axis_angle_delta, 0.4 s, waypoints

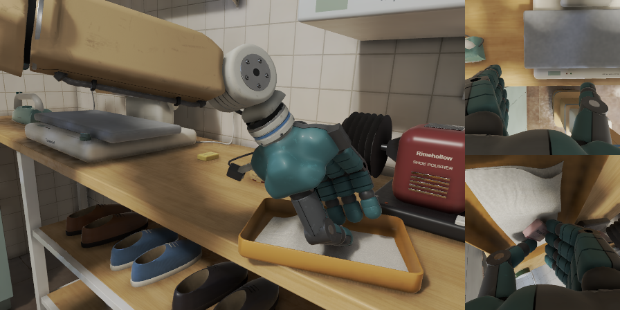R 525 -739 907, 52 -38 -76, 85 30 43, 16, tips 0 -25 179, 43 17 183, 14 17 183, -14 17 183, -43 17 183. L 441 406 1135, 41 0 -91, 0 -100 0, 156, tips 0 97 180, 43 -93 183, 14 -93 183, -14 -93 183, -43 -93 183. Camera 68 -901 1115, 74 63 -24, 65 -76 3

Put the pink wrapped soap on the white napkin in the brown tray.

right position: 0.0 0.0 -0.1; rotation: -0.25 0.82 0.52 0.4; gripper: 0.3; thumb: 0.0 0.3 0.0; index: 0.0 -0.1 0.0; middle: 0.0 -0.1 0.0; ring: 0.0 -0.1 0.0; little: 0.0 -0.1 0.0
left position: 0.0 0.0 0.0; rotation: 0.25 0.55 0.80 0.5
